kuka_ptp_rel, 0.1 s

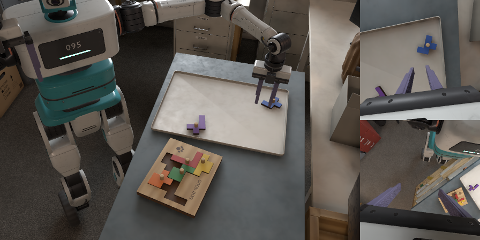R joints 160 41 -116 101 -36 106 -125, 312 -203 405, 0 0 -100, 0 100 0, 128. L joints 109 78 -116 70 -82 85 125, 424 604 75, 1 -2 -100, 71 70 -1, 39. Torso joints 375. Base. Camera 1134 -173 1023, -59 34 -73, 48 87 2

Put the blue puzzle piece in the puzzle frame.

L: PTP_REL {A1 0.53, A2 -0.71, A3 -2.67, A4 -5.01, A5 1.62, A6 -0.89, A7 -0.50}
